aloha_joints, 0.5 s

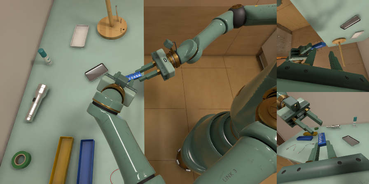R joints 70 -1 -86 87 11 -30 -113, 485 260 137, 44 88 -20, 90 -44 1, 23. L joints 70 82 -63 104 -70 61 87, 499 328 180, 39 -70 -60, 92 26 29, 42. Torso joints 302. Camera 232 554 748, 31 -34 -89, -75 -66 -1
[1.219, 1.438, -1.096, 1.817, -1.217, 1.065, 1.521, 0.38, 1.217, -0.012, -1.502, 1.514, 0.193, -0.528, -1.981, 0.21, 0.302]

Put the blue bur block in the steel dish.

[1.637, 1.103, -1.341, 1.550, -1.837, 1.853, 1.131, 0.38, 1.216, -0.011, -1.502, 1.514, 0.191, -0.525, -1.981, 0.00, 0.303]
